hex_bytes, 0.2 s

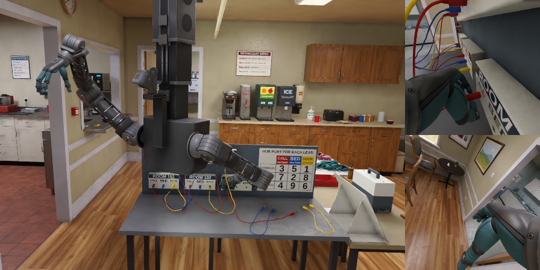R -611 73 1268, 0 100 0, -55 0 -84, 96, tips 15 -12 123, 21 106 124, 4 106 125, -13 107 122. L 182 737 1888, -1 87 49, 100 0 1, 10, tips 16 -29 106, 18 -65 108, 7 -44 69, -10 -40 63. Base. Camera 812, 0 19 98, 100 -3 0

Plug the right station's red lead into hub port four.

80080080080080080000080080080080080080080080080080080080080A8007A7800800800E3780080080080080080080080281C800808812800800800
